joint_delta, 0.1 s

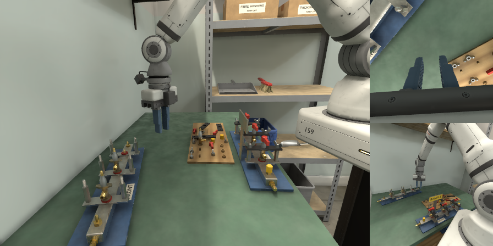R joints 21 39 101 0 40 27, 574 -192 123, 0 0 -100, -74 -67 0, 24. Torso joints 601. Base. Camera 643 373 320, -23 -92 -31, -97 25 -3

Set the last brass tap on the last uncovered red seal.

R542476562500466455500 B500500500
